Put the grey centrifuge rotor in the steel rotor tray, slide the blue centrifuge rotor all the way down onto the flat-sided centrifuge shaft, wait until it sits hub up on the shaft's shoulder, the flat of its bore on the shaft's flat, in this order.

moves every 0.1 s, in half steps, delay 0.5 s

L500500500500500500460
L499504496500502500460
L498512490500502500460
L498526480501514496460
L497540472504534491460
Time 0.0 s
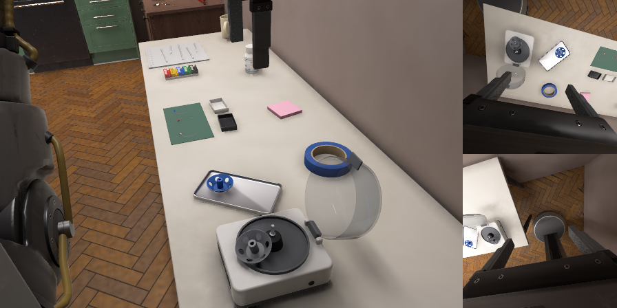C536 R555538270500600500526500403110e513471207 L503545377500600500474500597110e444476352

L496548468506550487460
L496546468505558485465
L495546466503564485500
L497546466504564487500
L497546466504562487500
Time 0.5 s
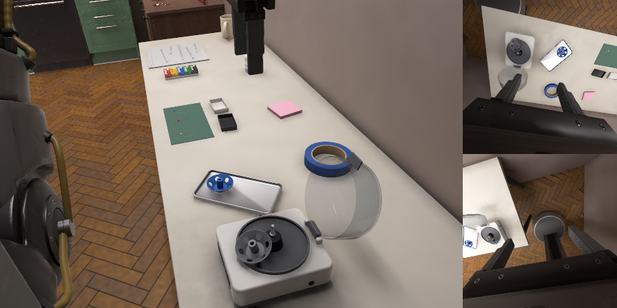C536 R555538270500600500526500403110e513471207 L503549374502600501483500598064e441478354

L497546466504564489500
L495546466504566489500
L495546466504566489500
L497546466502564491500
L497546466503564495500
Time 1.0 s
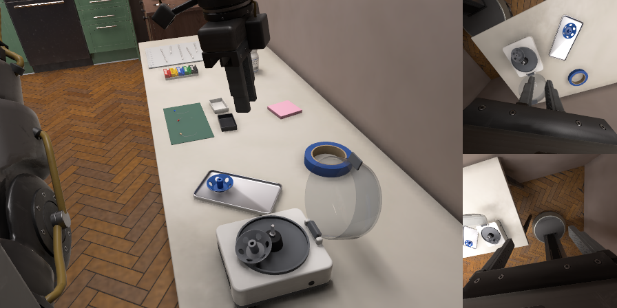C536 R555538270500600500526500403110e513471207 L502562365516599500537494593022e429488363

L496546468503564495500
R502500498 L496546468504564497500
L496548468504564499500
L496548468504564501500
L498550470504564501500
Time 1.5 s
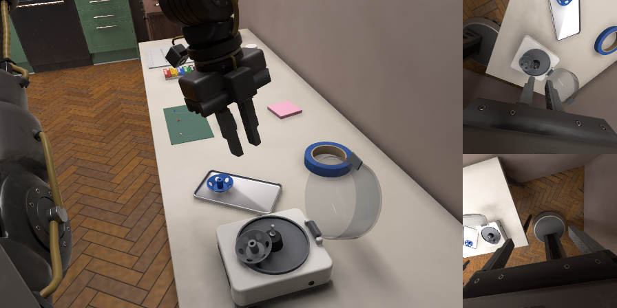C536 R554538270500600500526500403110e513471207 L501575356523597491583485553022e423501372

L497550472505564503500
L499552474505560505500
L500554478505554507500
L501550484505538505500
L504542491502518502500
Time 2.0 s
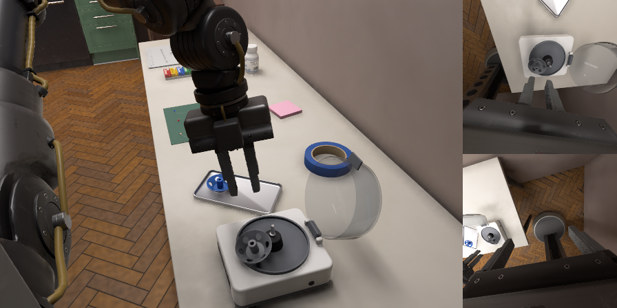C536 R555538270500600500526500403110e513471207 L500588347516597483599483496022e429507377

L504530497
L502520502500500498500
L502512502
L502508502
hold
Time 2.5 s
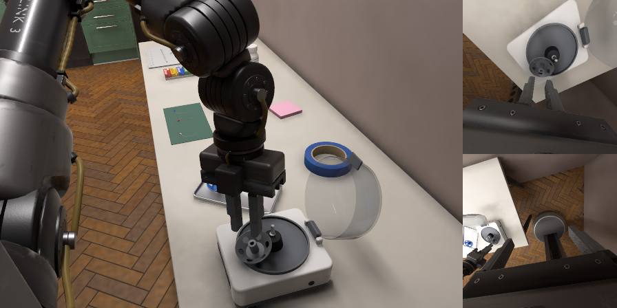C536 R555538270500600500526500403110e513471207 L500603342503599483587489451022e447506378

hold
hold
L500508500
L500516500
L502518502
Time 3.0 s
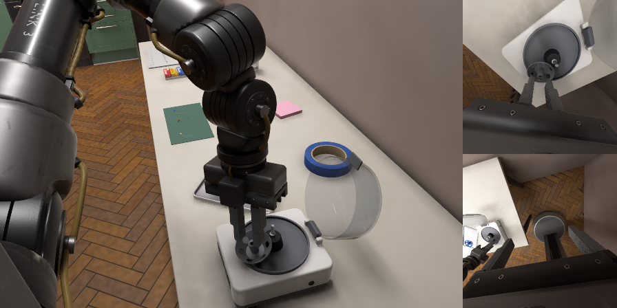C536 R555538270500600500526500403110e513471207 L501607342503598483586489450022e451508380

L505518503
L505514503
L502510502
hold
hold
L500500500500500500492
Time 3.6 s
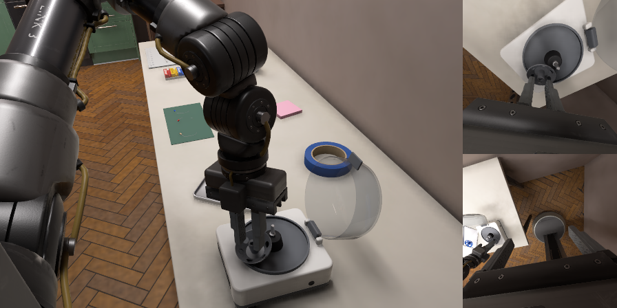C536 R555538270500600500526500403110e513471207 L501610342503598483586489451022e452510381

hold
hold
L500498498500500500494
hold
hold
L500500500500500500495
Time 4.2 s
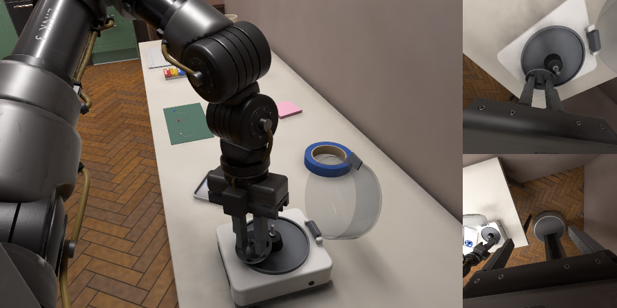C536 R555538270500600500526500403110e513471207 L502612343503598483586489450022e454511381

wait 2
L500490500
L500480500
L500462498
L500448500500504502500
L499444506501510504500
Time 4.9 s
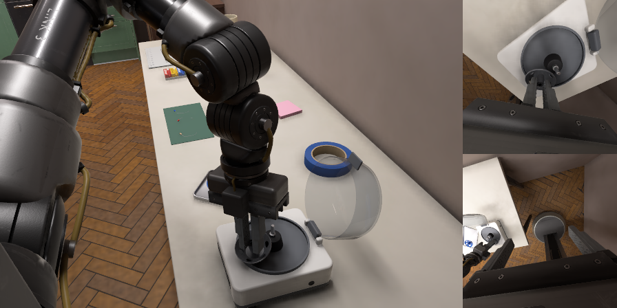C536 R555538270500600500526500403110e513471207 L502612343503598483586489450013e454511381

L501450518502518508500
L505466546502532512500
L506482574503544514500
L506494595501552516500
L507498607501558518500
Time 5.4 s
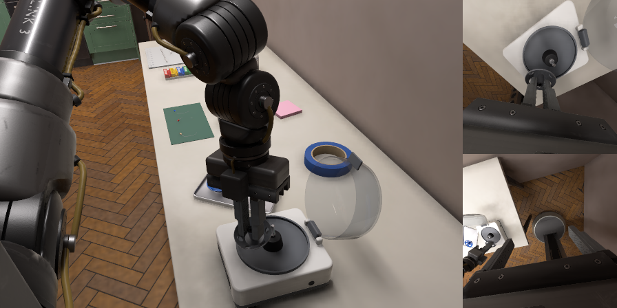C536 R555538270500600500526500403110e513471207 L502603343502599483585489449013e450507379

L507500611501562518500
L509504610501562516500e580496480
L508518602501560514500e574518492
L506538595498560513500e573530498
L504560573496558511500e563546508
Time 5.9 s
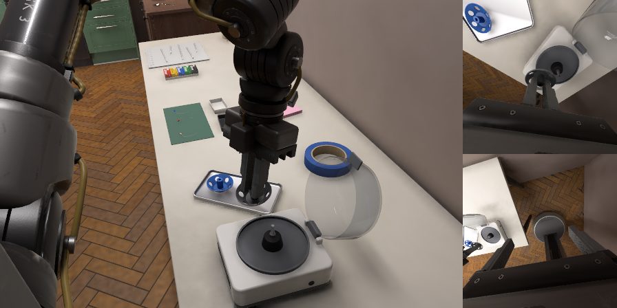C536 R555538270500600500526500403110e513471207 L503597361485598486561498421013e455499374

L501572549496550511500e552554514
L499570525499534506500
L500558510500520502500
L500538502500510500500
L500522500
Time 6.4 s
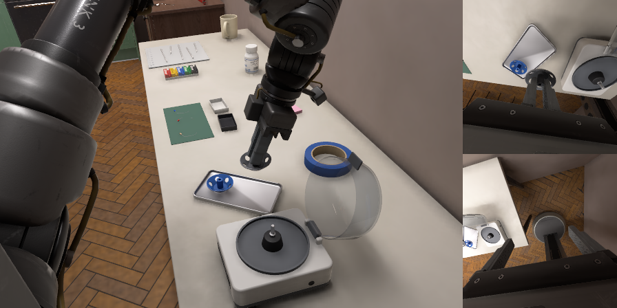C536 R555538270500600500526500403110e513471207 L505602388467594499509502400013e476500370

hold
L500502498
hold
hold
L500506500
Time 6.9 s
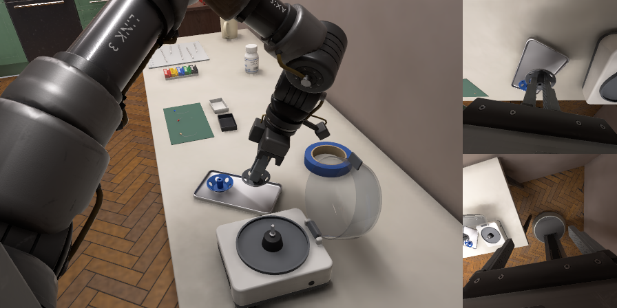C536 R555538270500600500526500403110e513471207 L505617393463593505486500401013e485511373

L498516502
L498526502
L500532500
L502528498
L500522498
L500514500
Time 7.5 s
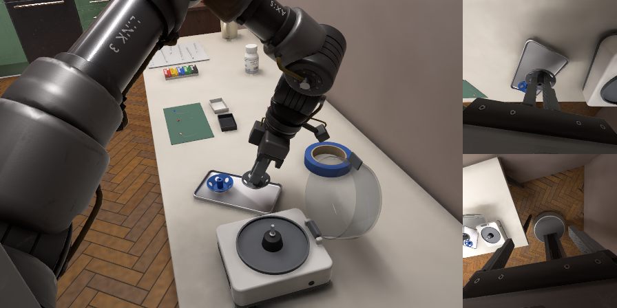C536 R555538270500600500526500403110e513471207 L505618393463593505486500401013e486512373

L500510500
hold
L500500500500500500514
L500502500500500500509
hold
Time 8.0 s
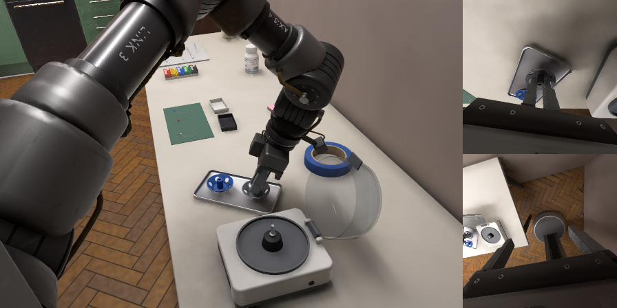C536 R555538270500600500526500403110e513471207 L505625393463593505486500401013e488516374

hold
hold
hold
hold
hold
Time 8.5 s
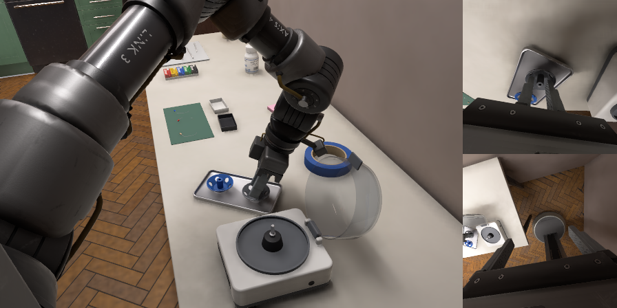C536 R555538270500600500526500403110e513471207 L505627393463593505486500401027e488517375

L500488498
L498476500
L493466503499500494500
L483460505497500486500
L462468516495500476500
L446484525496502468500
L438498526495502466500
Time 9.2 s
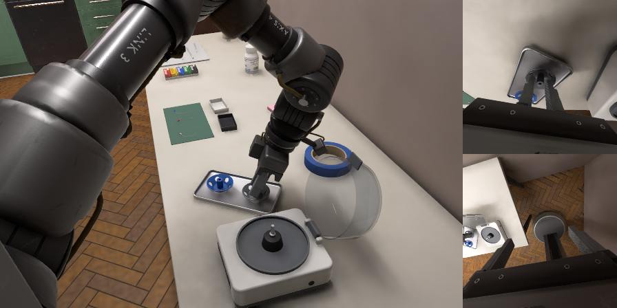C536 R555538270500600500526500403110e513471207 L505625393463593505486500401022e488517374

L441504524496500468500
L454510517495500476500e386526512
L466512513497500482500e423520503
L481512508
L494510503502500498500
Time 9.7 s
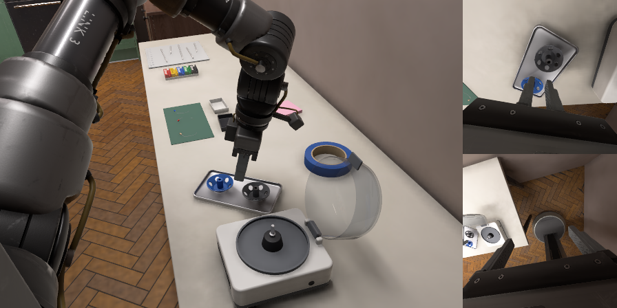C536 R555538270500600500526500403110e513471207 L496618397483598503485500401022e465511380

hold
L500502500500500500500
hold
hold
L500506498
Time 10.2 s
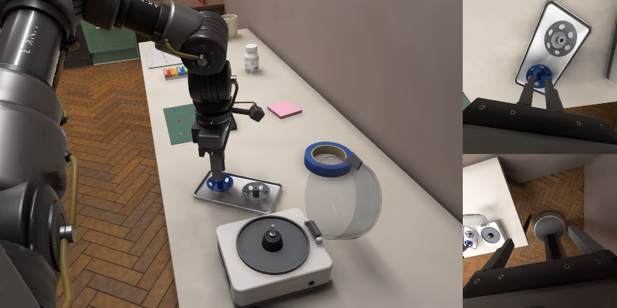C536 R555538269500600500525500403110e513471207 L486621401500600500485500401022e437518384

L500516500
L500522500
L500520500
L500516500
L500510498
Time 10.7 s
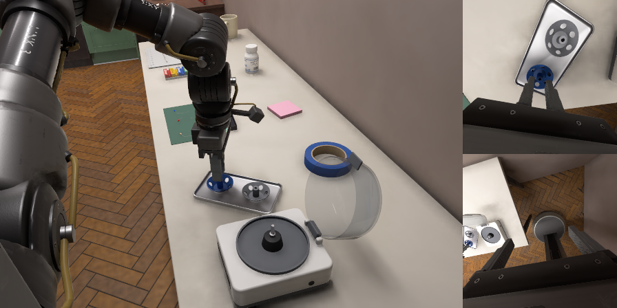C536 R555538270500600500526500403110e513471207 L486622401500600500485500401022e437518384

L500504498
hold
L502500500500500500492
hold
hold
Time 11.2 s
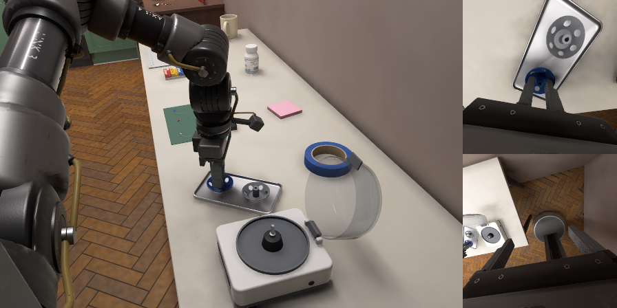C536 R555538270500600500526500403110e513471207 L486627401500600500485500401022e438522385

L498500500500500500494
hold
hold
L500498500500500500495
hold
hold
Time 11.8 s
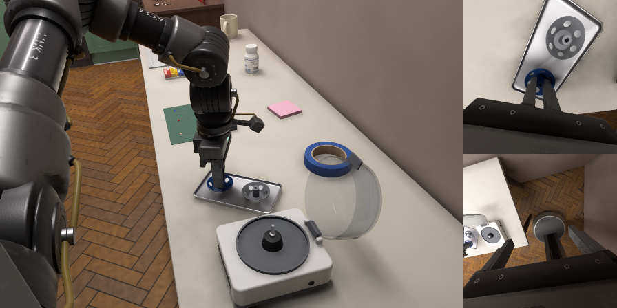C536 R555538270500600500526500403110e513471207 L486627401500600500485500401014e438522385

L500500498
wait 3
L502490500
L502478500500498500500
L500456498500492500500
L499436496500484500500
L504416489500462500500
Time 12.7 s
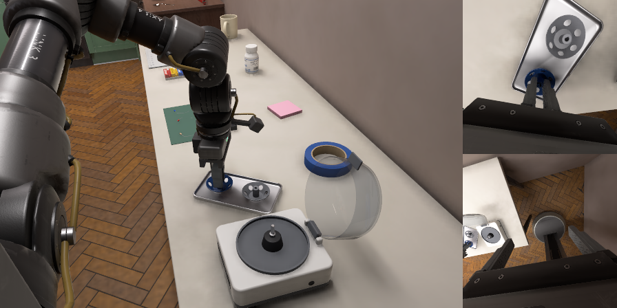C536 R555538270500600500526500403110e513471207 L486627401500600500485500401013e438522385

L510404480500442500500
L519410460500432500500
L527430440500430502500
L537456419498428502500
L543482408498428500500
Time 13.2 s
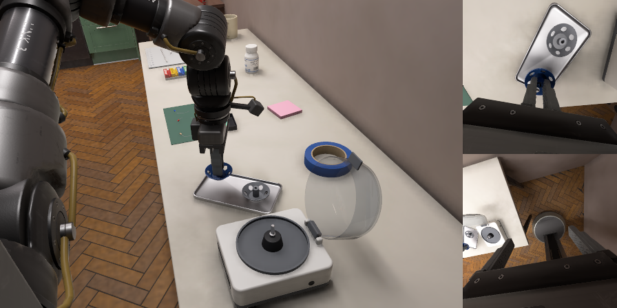C536 R555538270500600500526500403110e513471207 L486616401500600500495500400013e436516383

L544496404500428500500
L544500402500428498500
L544500400498428498500
L546500399498430498500
L542502410498440498500
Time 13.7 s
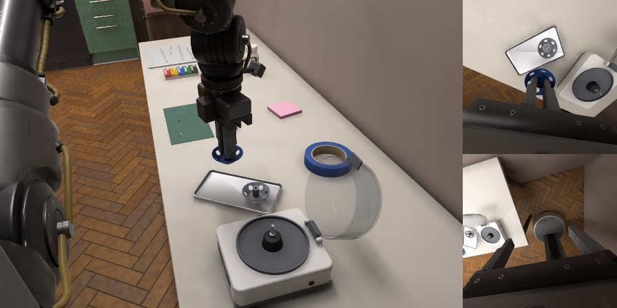C536 R555538270500600500526500403110e513471207 L494597385500600500556501417013e436505377

L536506424498452498500
L526512444498470500500
L517516462498488500500
L509516482
L501514496
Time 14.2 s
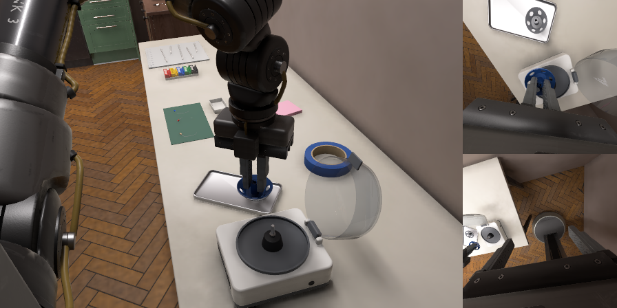C536 R555538270500600500526500403110e513471207 L505597359500600501595501469013e450500375

L500512500
L500508500
hold
hold
hold
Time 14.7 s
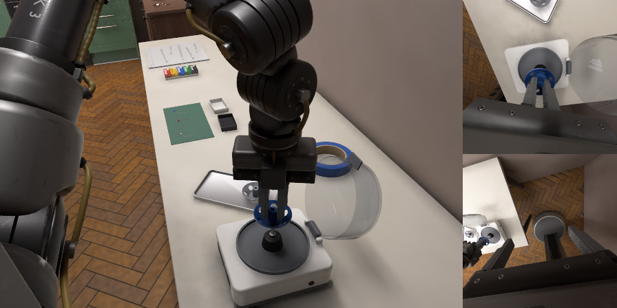C536 R555538270500600500526500403110e513471207 L511600349500600500599500487013e463496371

hold
L500502498
L502506498
L502506498
L500506500
L500508500
L500508500
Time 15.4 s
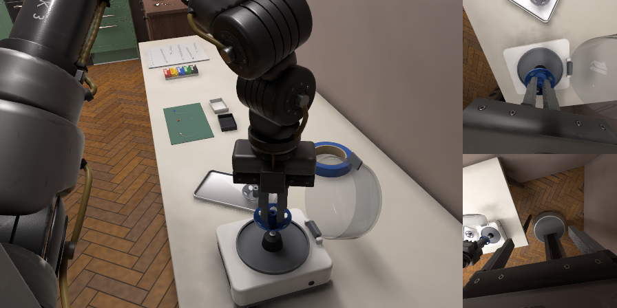C536 R555538270500600500526500403110e513471207 L510602349500600500599500487013e464497372

hold
hold
hold
L500504498
L500510498
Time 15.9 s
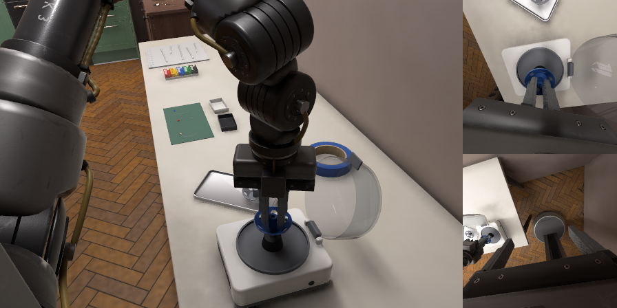C536 R555538270500600500526500403110e513471207 L511604348500600500599500487013e465498372

L500514500
L500514500
L500512498
L500508498
hold
hold
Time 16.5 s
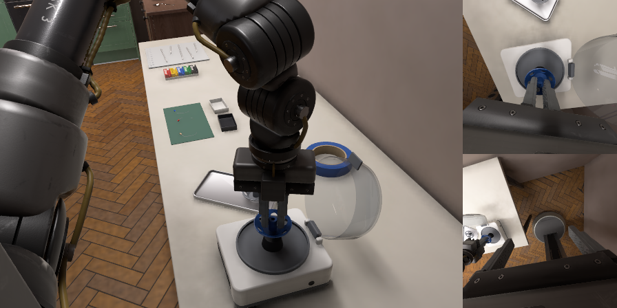C536 R555538270500600500526500403110e513471207 L511605348500600500599500487013e466499372

L500502498500500500514
L500502498500500500509
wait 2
L500496500
L500486500
L500474500
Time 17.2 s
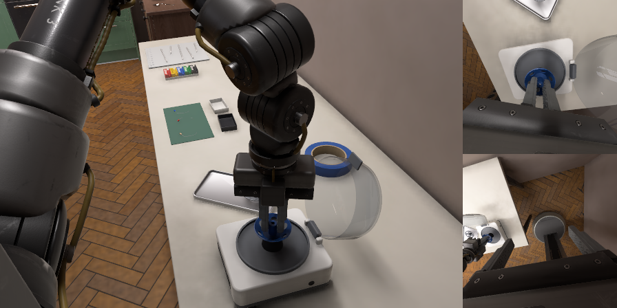C536 R555538270500600500526500403110e513471207 L511607349500600500599500487013e467500373

L500460500
L500446500
L500430500
L500430498
L500438498
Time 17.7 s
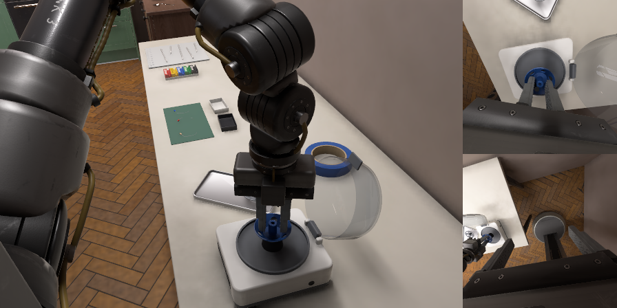C536 R555538270500600500526500403110e513471207 L511607348500600500599500487022e467500373

L500454500
L500472500
L500486500
L500494500
hold
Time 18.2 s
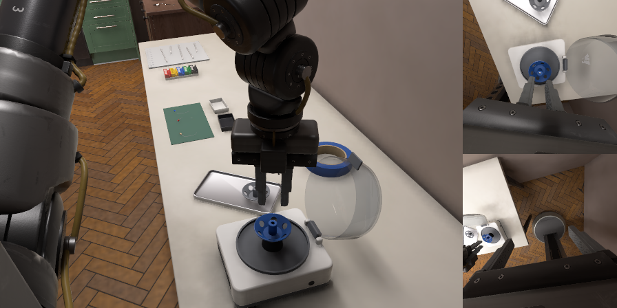C536 R555538270500600500526500403110e513471207 L511591348500600500599500487022e459492368

hold
hold
hold
hold
hold
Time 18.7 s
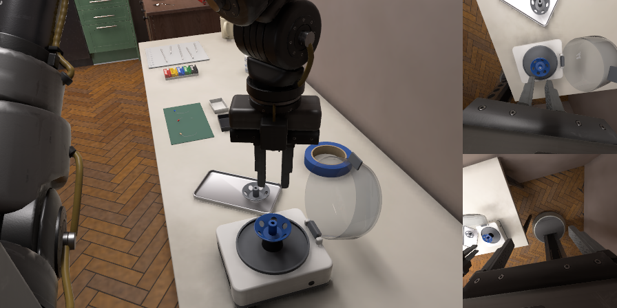C536 R555538270500600500526500403110e513471207 L510584348500600500599500487022e455489366

hold
hold
hold
hold
hold
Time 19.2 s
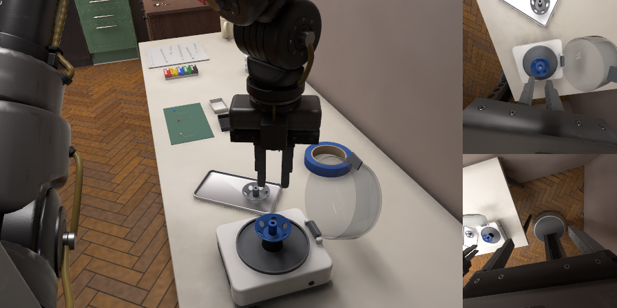C536 R555538270500600500526500403110e513471207 L510584348500600500599500487022e455488366

hold
hold
hold
hold
hold
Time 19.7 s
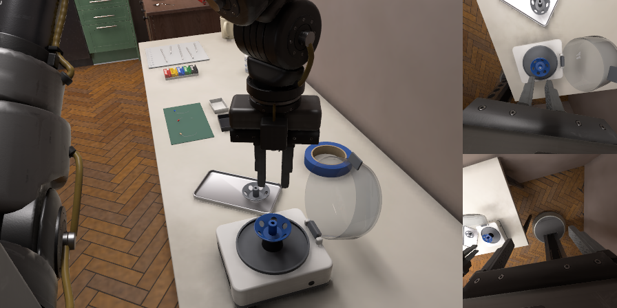C536 R555538270500600500526500403110e513471207 L510584348500600500599500487022e455489366

hold
hold
hold
hold
hold
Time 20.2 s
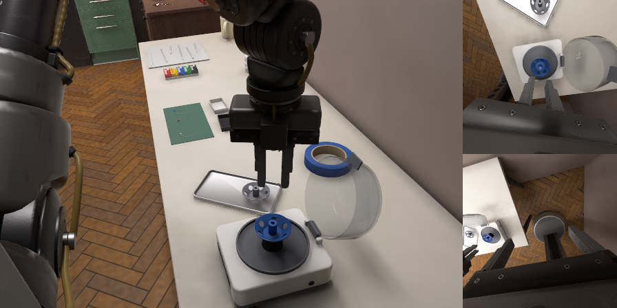C536 R555538270500600500526500403110e513471207 L510584348500600500599500487022e455489366

done
